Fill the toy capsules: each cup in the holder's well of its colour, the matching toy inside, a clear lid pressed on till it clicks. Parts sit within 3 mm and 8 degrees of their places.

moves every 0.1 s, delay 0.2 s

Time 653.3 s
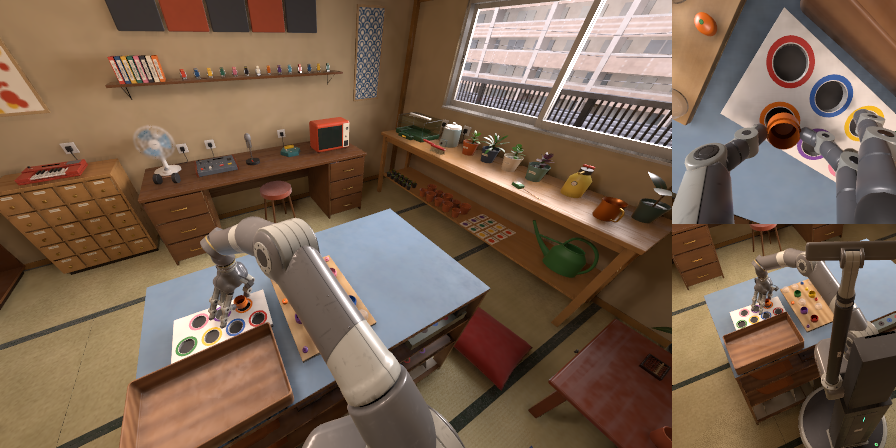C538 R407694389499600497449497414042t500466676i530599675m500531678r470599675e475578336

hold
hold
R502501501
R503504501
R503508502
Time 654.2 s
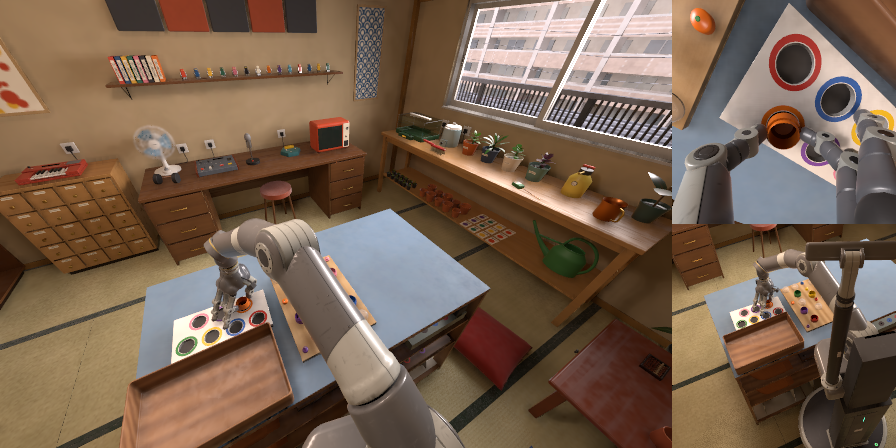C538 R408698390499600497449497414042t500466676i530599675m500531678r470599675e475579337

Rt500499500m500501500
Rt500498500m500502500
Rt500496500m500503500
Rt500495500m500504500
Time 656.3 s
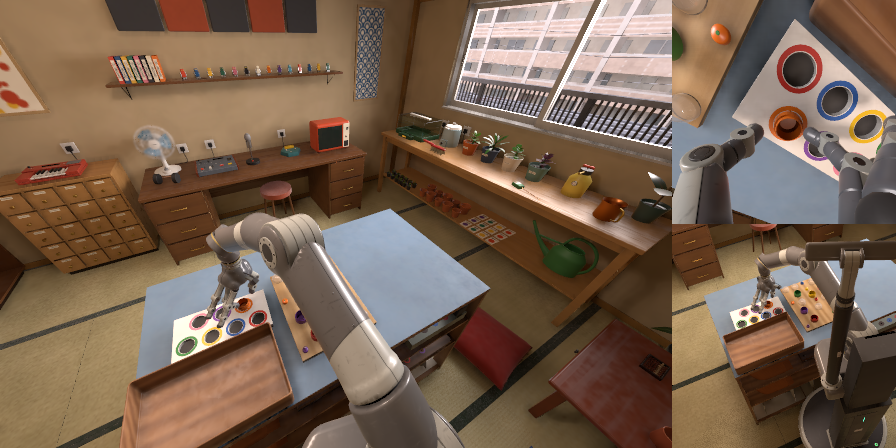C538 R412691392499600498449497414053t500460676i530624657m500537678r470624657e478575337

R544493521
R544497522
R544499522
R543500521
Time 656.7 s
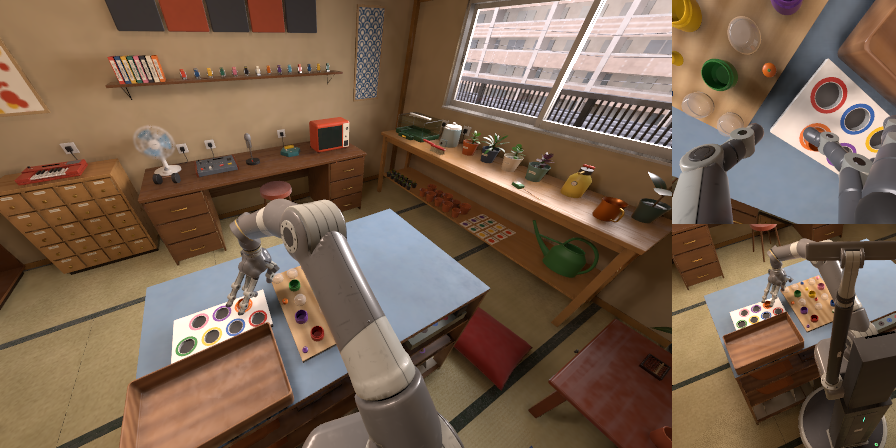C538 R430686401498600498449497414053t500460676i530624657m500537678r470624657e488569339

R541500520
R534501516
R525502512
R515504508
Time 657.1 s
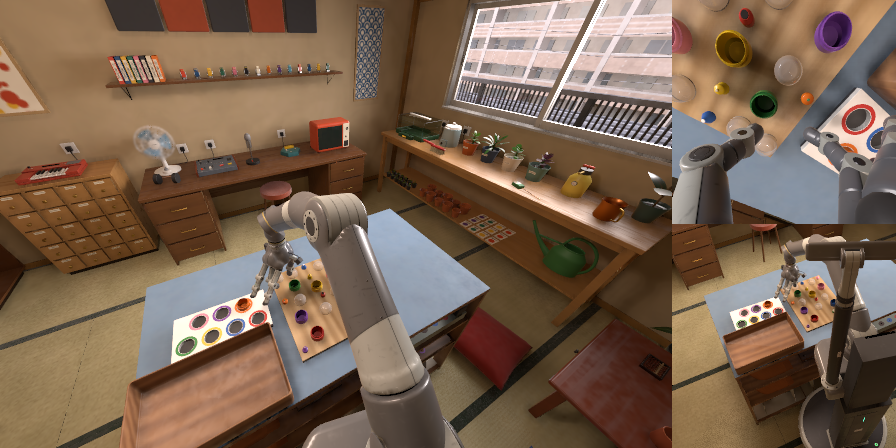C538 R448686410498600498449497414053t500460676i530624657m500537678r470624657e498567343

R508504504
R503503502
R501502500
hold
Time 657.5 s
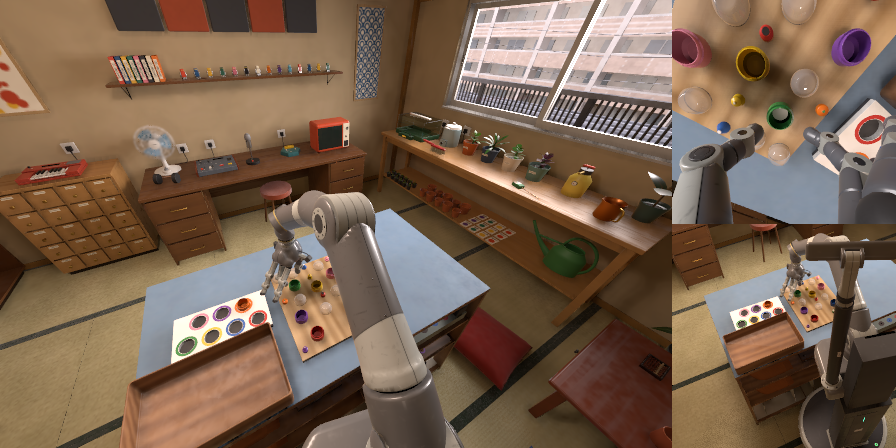C538 R454688413499600497449497414053t500460676i530624657m500537678r470624657e502567344

hold
hold
R501504500
R502510500
R503519501e496508504
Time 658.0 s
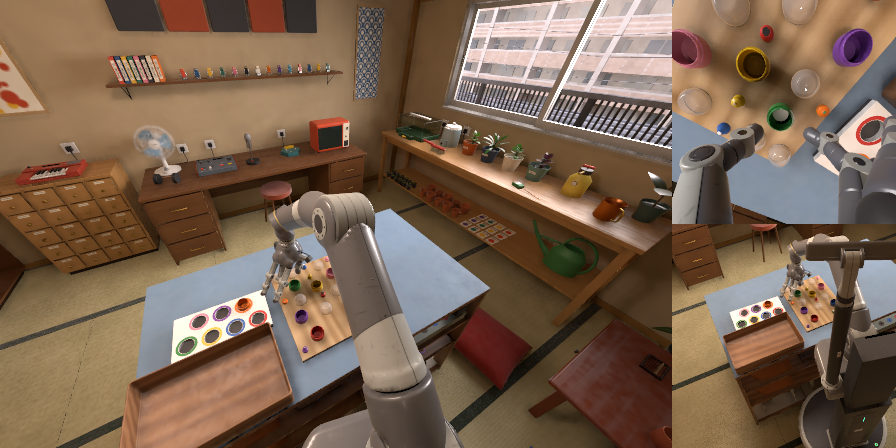C538 R454688413499600498449497414053t500460676i530624657m500537678r470624657e502567345

R504523501
R502519500
R501511501
R501505500
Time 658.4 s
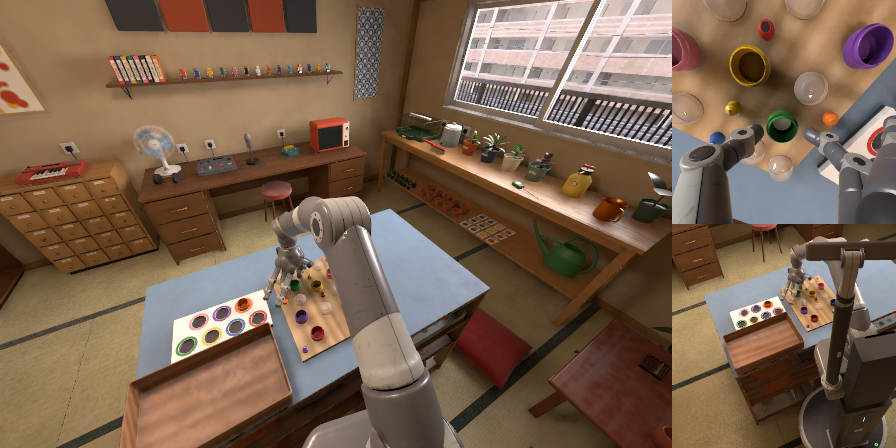C538 R455697413499600497449497414053t500460676i530624657m500537678r470624657e501571346

hold
hold
Rt500505500m500495500
Rm500494500
Rt500506500
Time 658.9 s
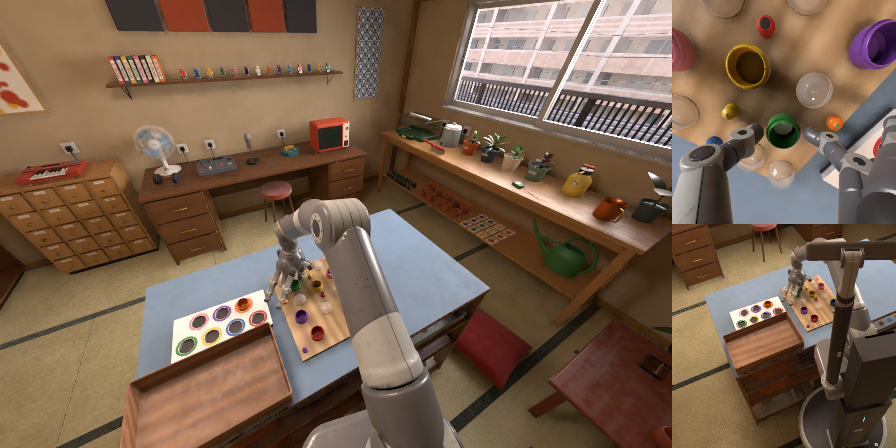C538 R455699413499600498449497414053t500460676i530624657m500537678r470624657e501572347

Rt500506500m500494500
Rt500501500m500498500
Rt500503499i500498502m500493498r500498502
Rt500506498i500493506m500489497r500493506
Ri500493506m500490497r500493506
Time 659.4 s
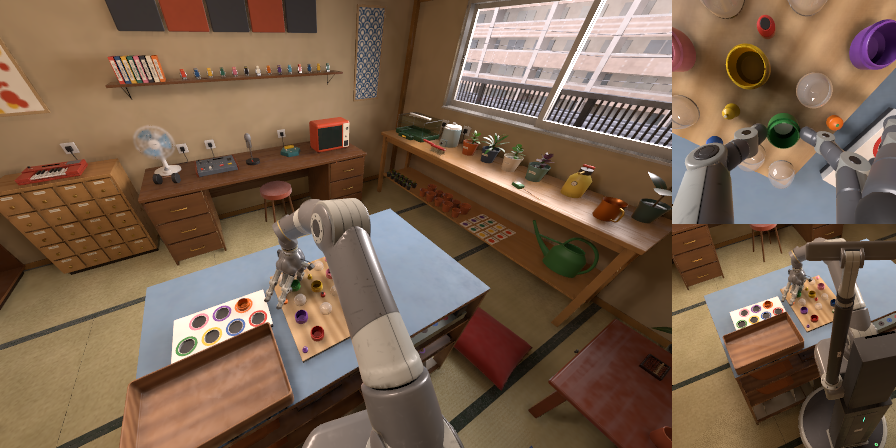C538 R455698413499600498449497414043t500465676i530624657m500532679r470624657e501572348

Rt500507498i500492506m500490497r500492506
Ri500492506r500492506
Ri500492506r500492506
Ri500492505m500490498r500492505
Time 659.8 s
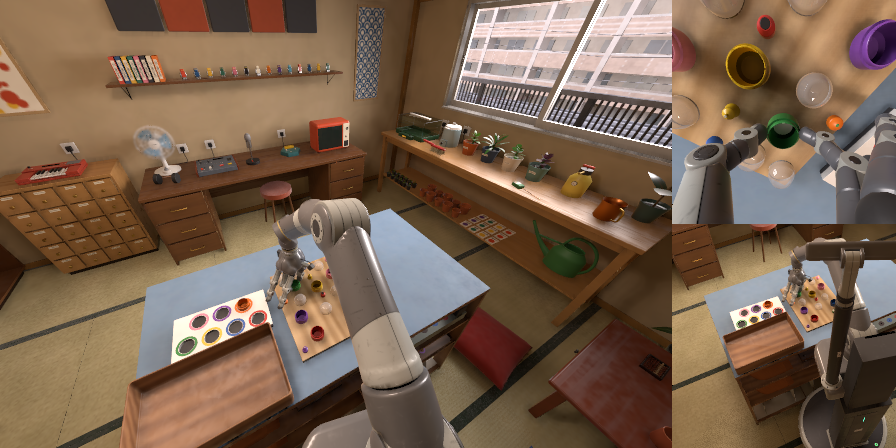C538 R455699413499600498449497414042t500466676i530617663m500531678r470617663e501572347

Ri500492505r500492505
R500499500i500492505r500492505
R500495500i500492505r500492505
R499489499i500493504r500493504
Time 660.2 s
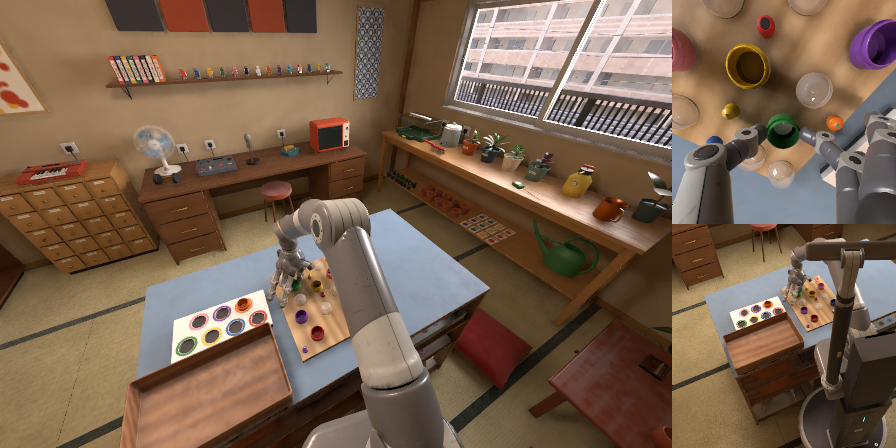C538 R455699413499600498449497414042t500466676i530607670m500531678r470607670e501572347

R493482494
R484478488
R472479480500502500500
R463485473500504500500i500498500r500498501
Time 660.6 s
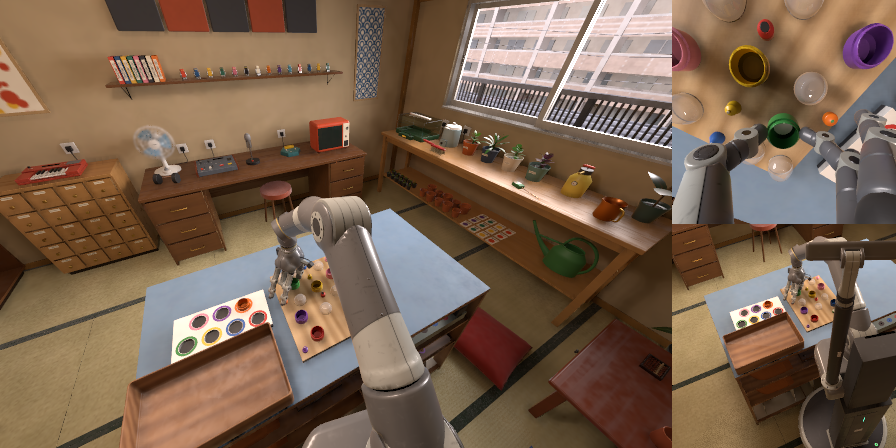C538 R454694412499600498449497414042t500466676i530599675m500531678r470599675e501569346

R458492468500506500500
R456497467500507500500i500498501
R456499468500507500500i500498501
R457500468499506500500
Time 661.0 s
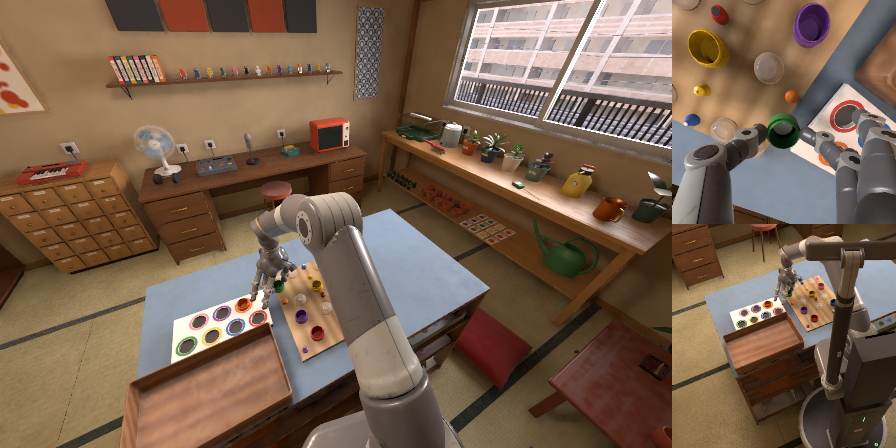C538 R439687401498600498444497417042t500466676i530597675m500531678r470598675e494564339

R457500467499506500500
R457500467500507500500
R456500467500507500500
R457500468500507500500
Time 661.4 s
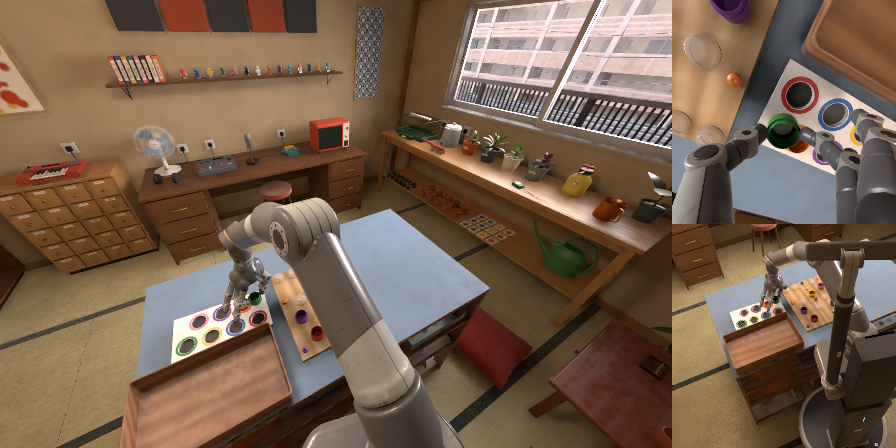C538 R420687387498600498436497423042t500466676i530595676m500531678r470597676e484565333

R457500468500507501500
R457500467500506501500
R456500467500506500500
R456500468500507500500
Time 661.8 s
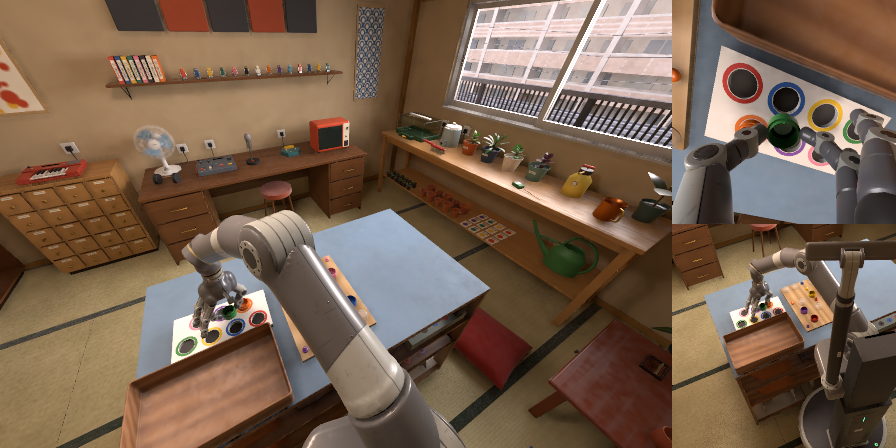C538 R401687372498600498428497431042t500466676i530595676m500531678r470597676e473568326

R457500468500507501500e474514479
R460500470500506501500e475515480
R469505476500505500500e481516487
R481512486500503500500
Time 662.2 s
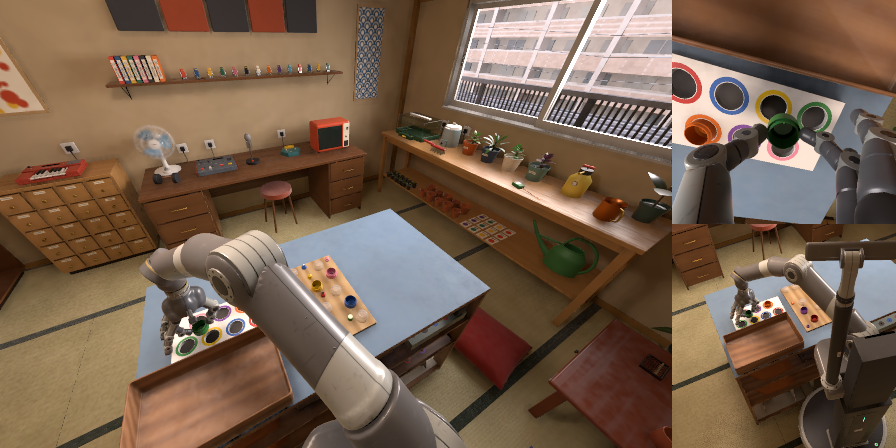C538 R382687358498600498421497439042t500466676i530595676m500531678r470597676e461573318

R491513494500501501500
R497510498
R500506499
R501504500
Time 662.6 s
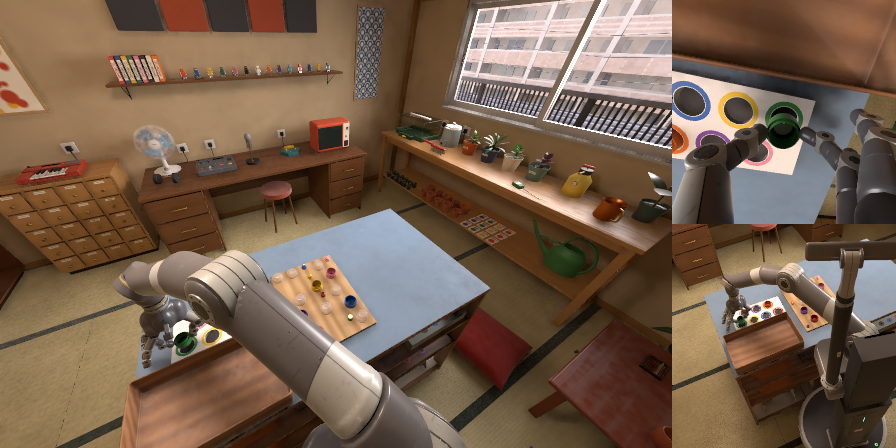C538 R372691350498600498418498443042t500466676i530595676m500531678r470597676e455580314

hold
hold
hold
R500502500
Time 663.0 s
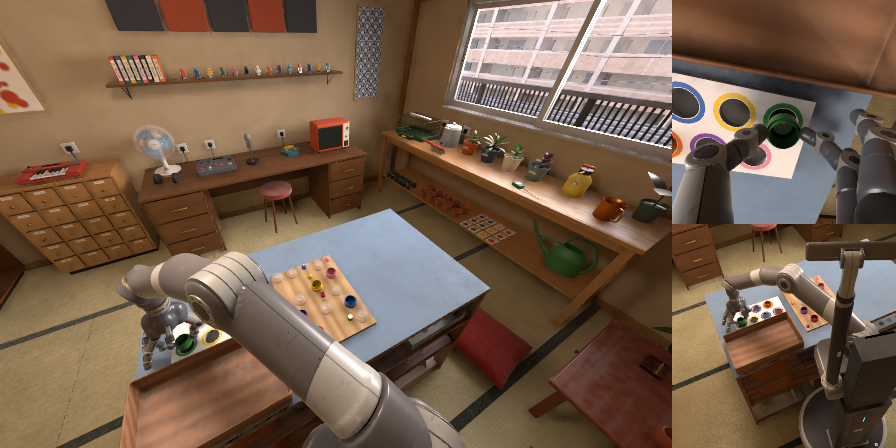C538 R372693350498600498418497443042t500466676i530595676m500531678r470597676e454581315

R501506500
R501510500
R501512500
R501510499
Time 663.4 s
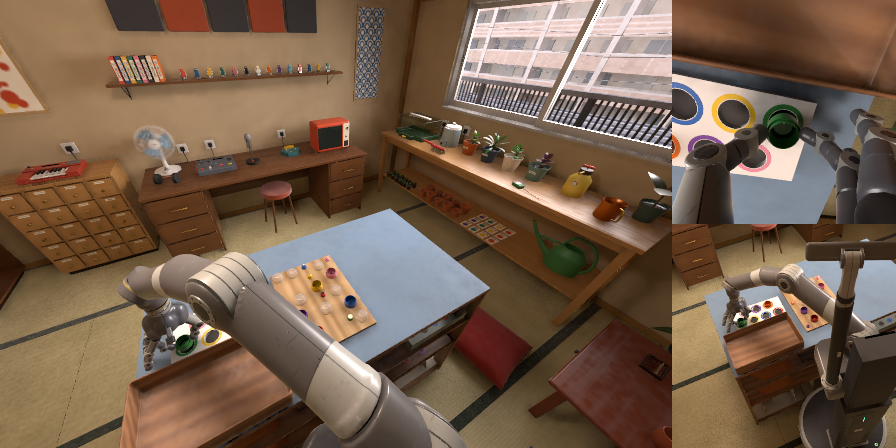C538 R372695350498600498418497443042t500466676i530595676m500531678r470597676e454581315

R501507500t500504499m500492498
Rt500501500m500497500
R501503499t500499500m500501500
Rt500497500m500502500
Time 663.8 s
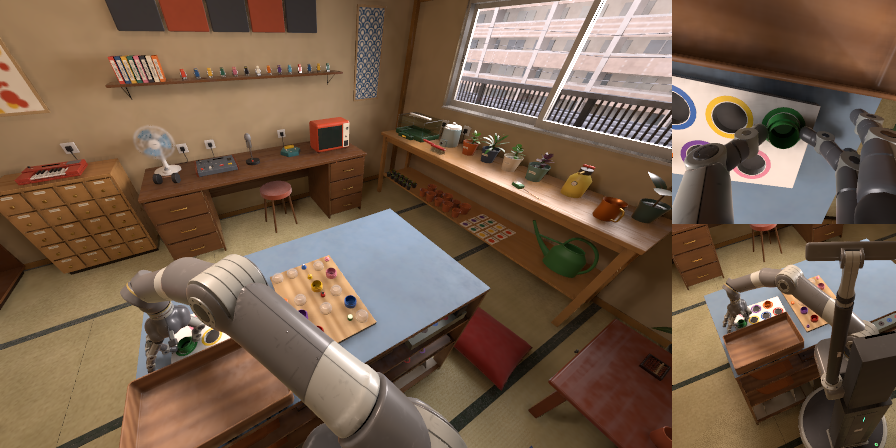C538 R372698350497600498418497443042t500466676i530595676m500532678r470597676e453583315

R501500500t500496500m500502499
Rt500495500m500503500
Ri500515492m500504500r500513492
Ri500520489r500517490
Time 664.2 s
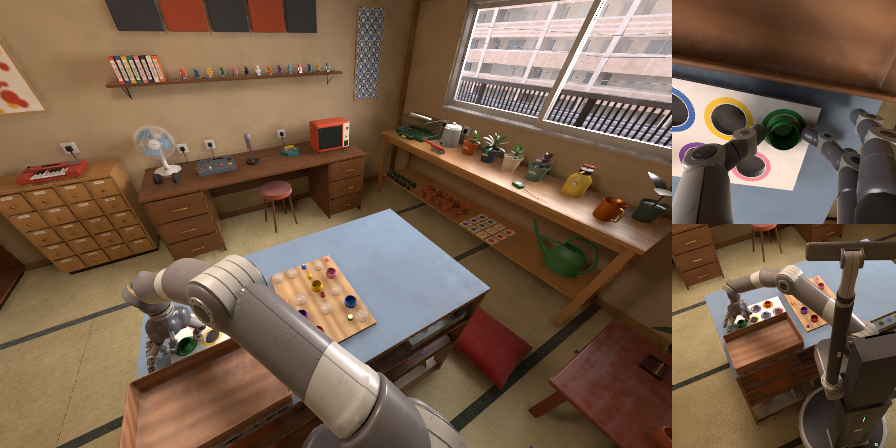C538 R372699350498600498418497443047t500463676i530595676m500534678r470597676e453583315

Ri500520488r500516490
Ri500515489r500515489
Ri500511491r500511491
Rr500509493
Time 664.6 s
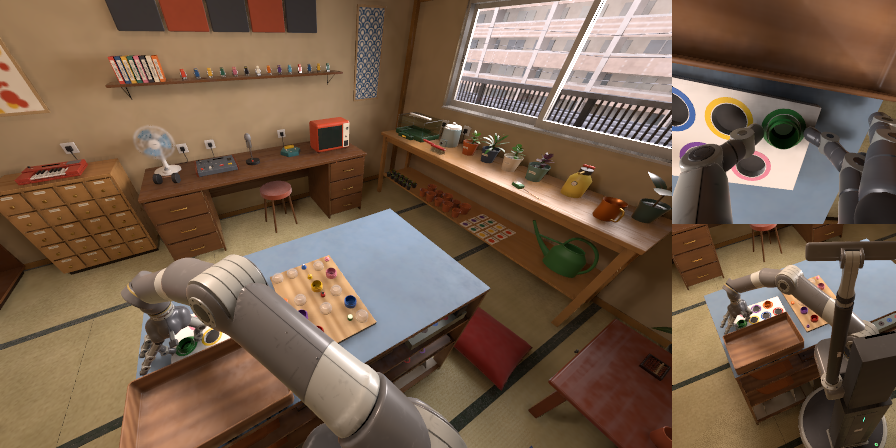C538 R372699350498600498418497443053t500461676i530615665m500538678r470614666e453583316

hold
Ri500502498
hold
R500499500
R500495500
R501489500
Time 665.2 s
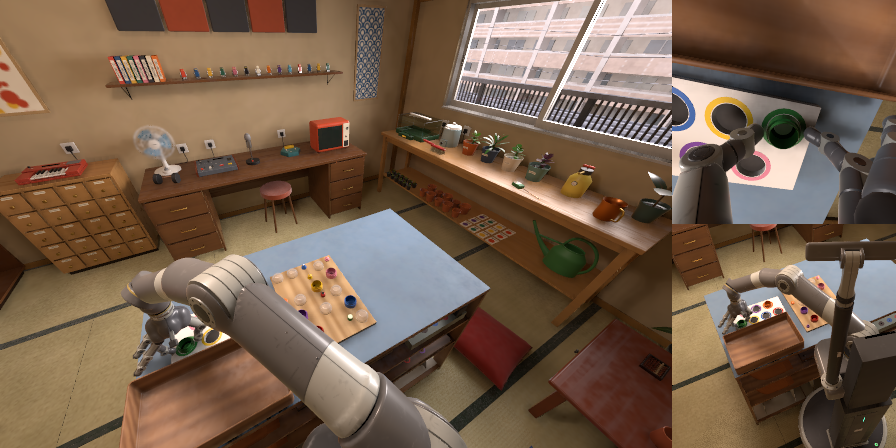C538 R372699350498600498418497443054t500461676i530624657m500538678r470624657e453583316

R506481500
R513474501
R527472503
R540475504
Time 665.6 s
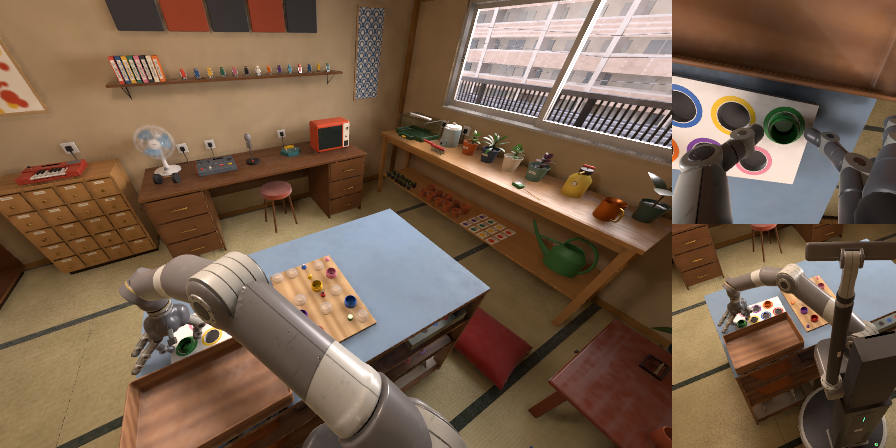C538 R373694350498600498418497443054t500461676i530624657m500538678r470624657e455580315

R548481505500497499500
R551487505500494499500
R552493504499492499500
R553497505499491499500
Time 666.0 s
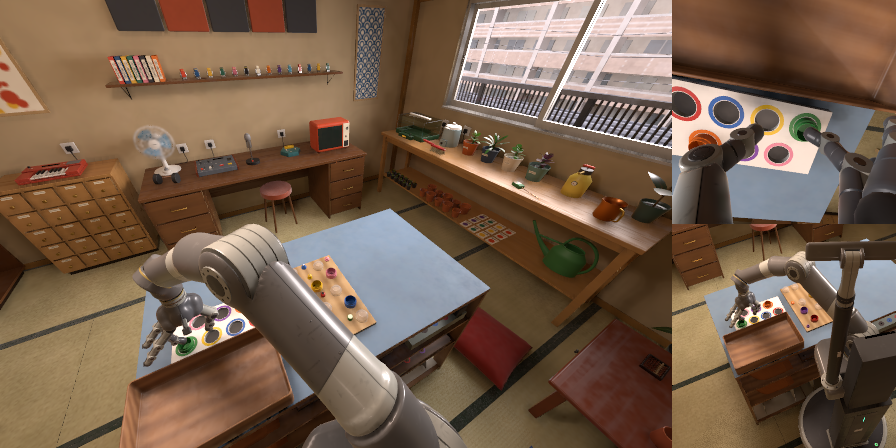C538 R389684352497600499419497441054t500461676i530624657m500538678r470624657e466564315

R554499505500490499500
R553500505500490499500
R553500505499491499500
R553500505499491499500
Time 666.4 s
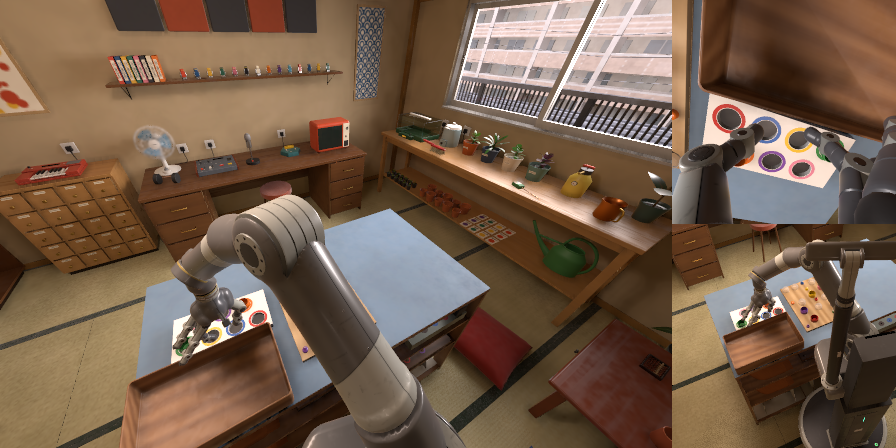C538 R412682354497600499428497431054t500461676i530624657m500538678r470624657e481552316

R553500505500490499500e528484497
R553500505500490500500e527486496
R553500504499491500500
R554500505499491499500
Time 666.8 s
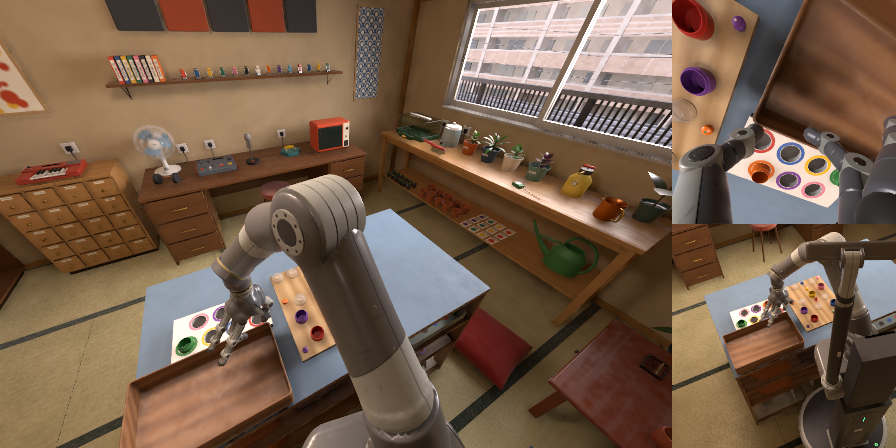C538 R435682356498600499440498420054t500461676i530624657m500538678r470624657e495544316

R553499505500490499500
R552500505500490499500
R552500505500491499500
R549501504500492499500
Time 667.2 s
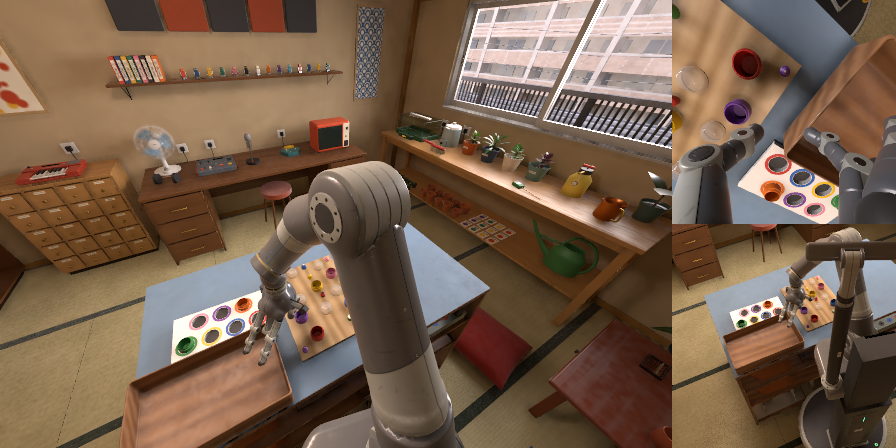C538 R459682358498600498452497412054t500461676i530624657m500538678r470624657e507539314

R537506503500494500500
R522512502499496500500
R510513502
R503511501500500499500
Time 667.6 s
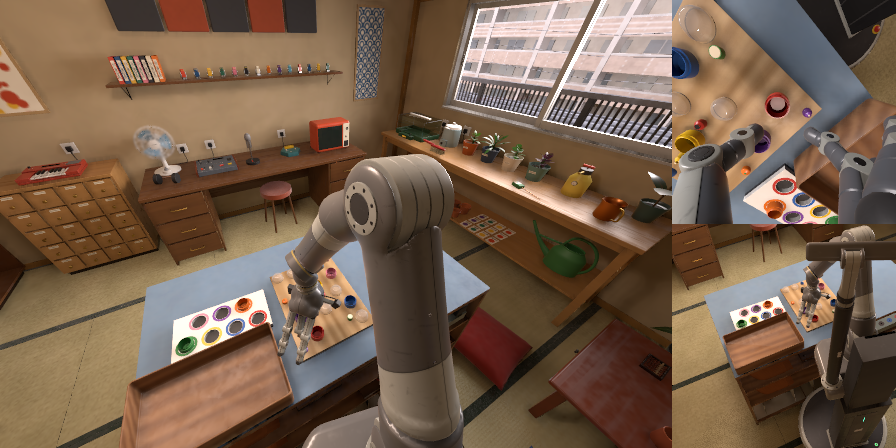C538 R479683360498600498464497407054t500461676i530624657m500538678r470624657e517536313

R500506500
R499503499
hold
hold
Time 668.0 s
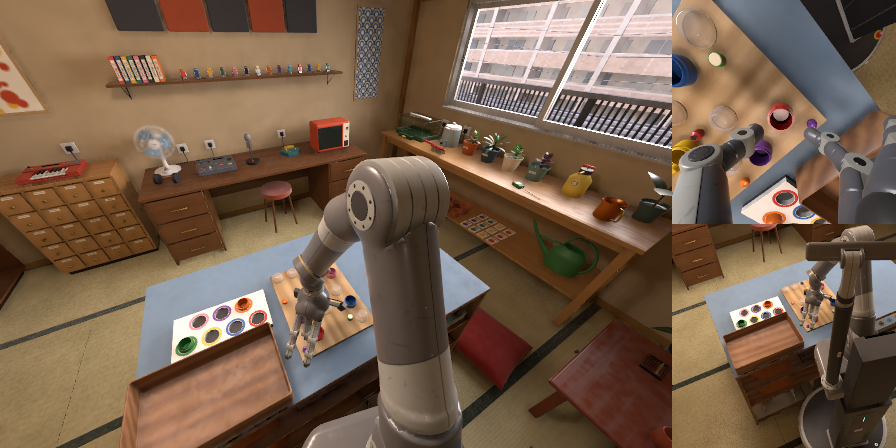C538 R482687361499600497465497406054t500461676i530624657m500538678r470624657e517538316

hold
R501505501
R502511501
R502518501
